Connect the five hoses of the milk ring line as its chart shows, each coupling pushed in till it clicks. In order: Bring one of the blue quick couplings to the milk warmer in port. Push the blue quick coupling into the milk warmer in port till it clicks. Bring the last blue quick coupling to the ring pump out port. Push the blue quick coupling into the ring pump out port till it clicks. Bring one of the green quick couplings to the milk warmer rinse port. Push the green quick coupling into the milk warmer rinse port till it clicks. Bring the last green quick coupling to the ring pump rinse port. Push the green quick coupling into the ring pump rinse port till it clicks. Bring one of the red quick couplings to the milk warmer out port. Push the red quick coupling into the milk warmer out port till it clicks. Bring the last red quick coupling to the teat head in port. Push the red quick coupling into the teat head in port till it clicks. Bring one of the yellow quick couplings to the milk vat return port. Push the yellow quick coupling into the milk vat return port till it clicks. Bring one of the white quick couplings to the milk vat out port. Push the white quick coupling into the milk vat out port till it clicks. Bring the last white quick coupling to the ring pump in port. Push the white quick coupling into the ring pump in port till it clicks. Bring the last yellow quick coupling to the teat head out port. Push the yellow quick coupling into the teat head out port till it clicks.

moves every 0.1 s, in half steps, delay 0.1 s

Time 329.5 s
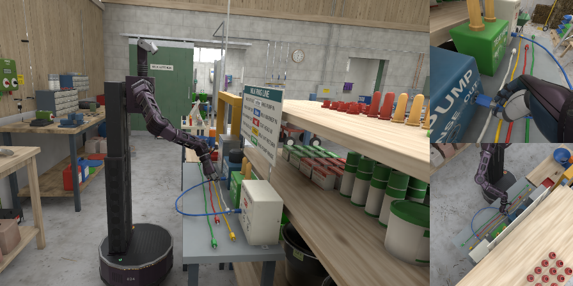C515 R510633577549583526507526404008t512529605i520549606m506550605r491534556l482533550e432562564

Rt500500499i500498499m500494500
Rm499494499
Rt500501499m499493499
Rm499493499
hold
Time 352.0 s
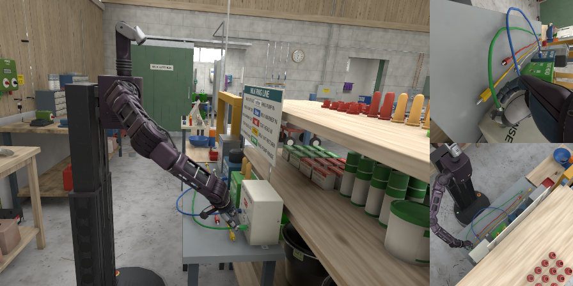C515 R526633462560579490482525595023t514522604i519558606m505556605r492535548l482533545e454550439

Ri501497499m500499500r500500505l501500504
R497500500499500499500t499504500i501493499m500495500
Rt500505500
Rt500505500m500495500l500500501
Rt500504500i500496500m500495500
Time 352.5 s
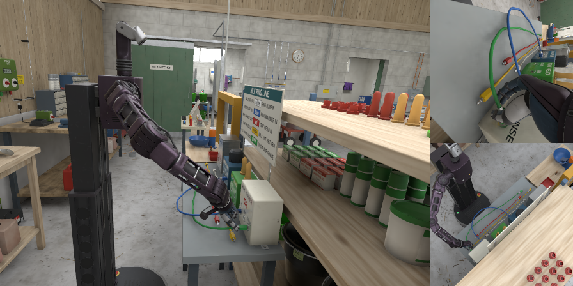C515 R526633462560579489482526595016t513524604i520553605m505553605r492534555l482533550e454550439

Rt500504500i500496500m500495500
Rt500505500m500497500
Rt500505500i500496500m500501500
Rt500505500i500496500
Rt500500499i499495500
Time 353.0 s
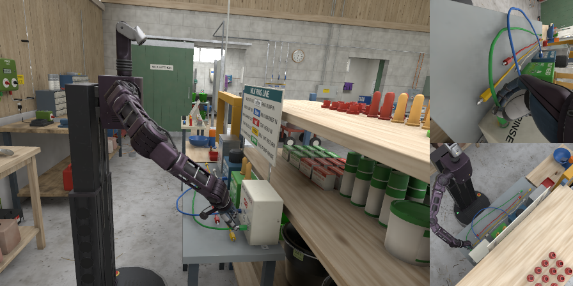C515 R525633462560579489482526595007t513530605i521549605m505550606r492534555l482533550e454550439

Ri499494500
R501498501t500500499i499493499
R503496500i499492498
R506496500t501515495i497490496m499493497r500500499l500500499
R510496501t504535482i494480490m499483491r500500498l500500498
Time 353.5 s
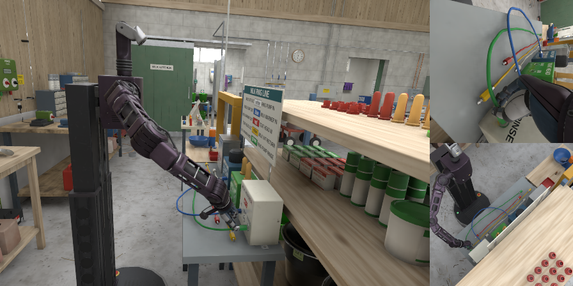C515 R526633462560579489482526595008t513528605i521545606m505551606r492534555l482533550e454550439

R516498504t508547463i491472482m498475483
R521496504t509547460i491470481m499477484r500500498l501500498
R528496505r500500498l501501498
R534496505t508546460i490471481m499476484r500500498
R537498505t508546460i490470481m498475483r500500498l500500498
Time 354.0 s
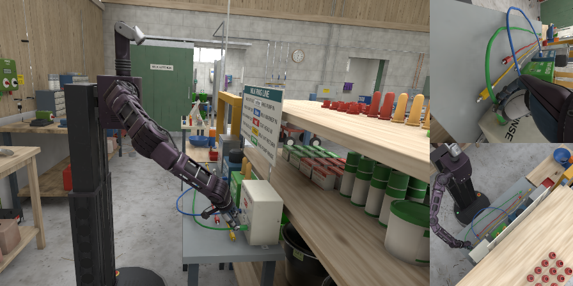C515 R527632462560580490482526595001t515532604i521544606m505548604r492534553l482533548e456550440

R537498505t508547460i489470481r500500498l500500498
Rr500500498
R535498504t508547459r500500498l500500498
R524500501m497474482r500500498
R508500500r500501498l500501498
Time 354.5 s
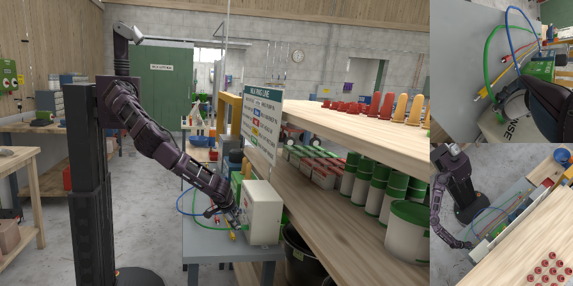C515 R528632462559580490481526595001t515532604i522544606m506548604r492534550l482534545e457551442

R504502501
R506500500
R507500501r499501499l500501499
Ri488469480
hold
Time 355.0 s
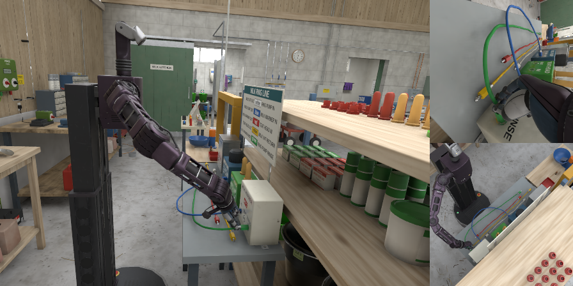C515 R528632462560579490482526595001t515532604i522544606m505547604r492535548l482535543e456550440

R507500501t507547461i488471481m498476483
R501500501t504536478i494482491m499486491r500500501l501499502
R499500501t499507496i498503498m500502498r500499503l501498505
Rt498488501i499515500m501512501r500499505l501497505
R494492503500502500500t498486501i499517499m502513501l500499505
R482468504506506503500t498483501i499514498m501512501
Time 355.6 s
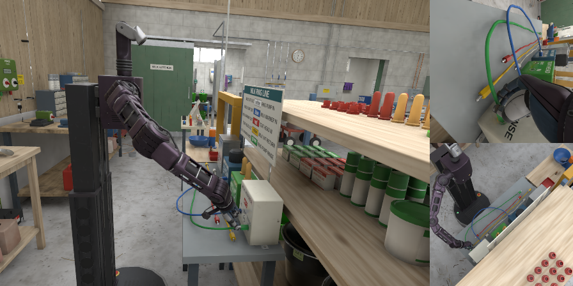C515 R527632462560579489483526595018t513525604i520556606m505556605r491534552l482533548e455550440

R470450502509512506500t499492500i500505499m500504500r500500502l500500502
R469454503514520508500t500499500i500499500
R473468507517526511500r500500502l500500501
R477478512520530514500
R480482511521530515500
